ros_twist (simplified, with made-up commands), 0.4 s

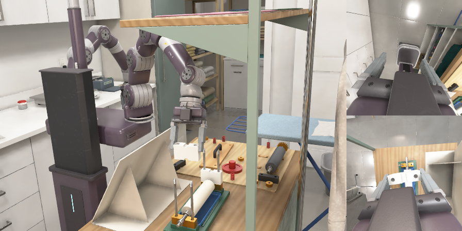R -222 -559 290, -40 -7 -91, -14 99 -2, 79. L 443 134 178, 0 0 -100, 0 -100 0, 94. Base. Camera -1117 -1024 693, 83 47 -28, 48 -88 -5

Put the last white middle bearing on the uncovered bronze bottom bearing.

right_twist: {linear: {x: -0.077, y: -0.001, z: -0.081}, angular: {x: 0.01, y: 0.00, z: -0.18}}
right_gripper: {position: 0.069}
left_twist: {linear: {x: -0.001, y: 0.000, z: 0.001}, angular: {x: 0.00, y: 0.00, z: 0.00}}
left_gripper: {position: 0.094}
cmd_vel: {linear: {x: 0.000, y: 0.000}, angular: {z: 0.000}}
